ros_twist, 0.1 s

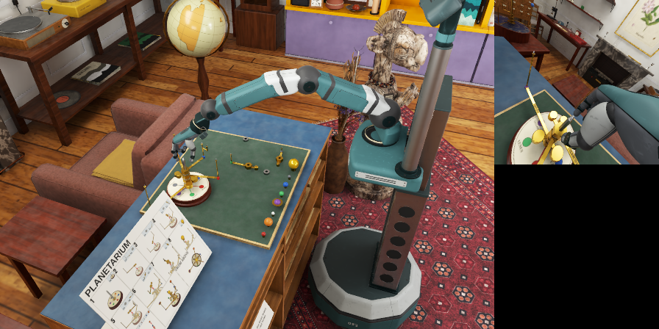R 747 337 183, -3 18 -98, 98 19 0, 24, tips 15 20 125, 15 74 126, 6 43 74. Base. Camera 32 1404 1241, 29 -69 -66, -93 -36 -4

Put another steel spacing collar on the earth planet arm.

twist: {linear: {x: 0.000, y: 0.000, z: 0.000}, angular: {x: 0.00, y: 0.00, z: 0.00}}
gripper: {position: 0.057}
thumb: {thumb_x: -0.001, thumb_y: -0.076, thumb_z: -0.006}
index: {index_x: 0.005, index_y: 0.066, index_z: -0.014}
middle: {middle_x: 0.000, middle_y: 0.000, middle_z: 0.000}
cmd_vel: {linear: {x: 0.000, y: 0.000}, angular: {z: 0.00}}
